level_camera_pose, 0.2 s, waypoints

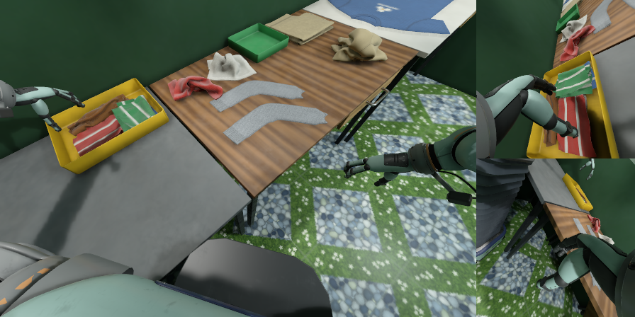R 315 445 188, 1 100 0, -92 1 38, 61, tips 13 3 105, 18 77 106, 4 77 105. L -503 343 356, 1 100 2, -26 2 -97, 80, tips 13 7 104, 18 -86 105, 3 -86 106. Base. Head 14 49. Camera 1287, -4 86 50, 100 5 0
R579611297501600500408501538061t500500500i500500500m500500500 L374586339501600502474502403080t500500500i500500500m500500500 B500500500 E500500

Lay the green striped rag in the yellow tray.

R579611297500600500408500538062i500499500 L372581319501600500471501404081t500504500i500497500m500496500 E499500
